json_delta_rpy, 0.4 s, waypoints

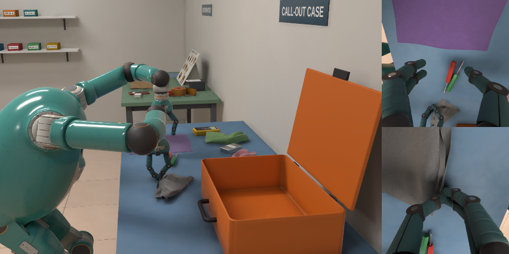R 432 -115 817, 1 -1 -100, -100 0 -1, 0, tips 0 -6 145, 12 1 146, -12 4 147. L 470 153 904, 0 0 -100, 100 1 0, 74, tips 0 46 145, 12 -45 147, -12 -45 147. Base. Camera 347 -1591 1419, 13 95 -27, 99 -14 -1

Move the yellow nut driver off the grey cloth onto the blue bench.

{"right": {"position": {"x": 16.0, "y": -41.2, "z": 70.4}, "rotation": {"roll": 7.9, "pitch": 0.2, "yaw": 0.3}, "thumb": {"thumb_x": 0.0, "thumb_y": 24.1, "thumb_z": -14.7}, "index": {"index_x": 0.0, "index_y": -20.8, "index_z": -11.6}, "middle": {"middle_x": 0.0, "middle_y": -20.1, "middle_z": -11.1}}, "left": {"position": {"x": 0.2, "y": 0.0, "z": -0.1}, "grip": 0.60, "thumb": {"thumb_x": 0.0, "thumb_y": -0.3, "thumb_z": -0.2}, "index": {"index_x": 0.0, "index_y": -0.1, "index_z": -0.5}, "middle": {"middle_x": 0.0, "middle_y": -0.2, "middle_z": -0.1}}}
